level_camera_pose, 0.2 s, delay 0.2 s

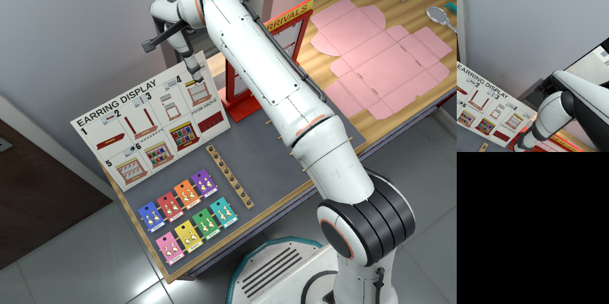R -116 677 521, 3 100 -2, -55 3 83, 99, tips 22 -16 175, 22 146 177, 9 62 108, -14 57 94, -31 56 84. Base. Camera 1096, 0 93 36, 100 0 0
R471669380503600498445503583099t500500500i500500500m500500500r500500500l500500500 B500500500

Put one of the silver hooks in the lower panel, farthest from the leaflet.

R472670379503600498447503585090t500510501i500495501m499500497r500500499
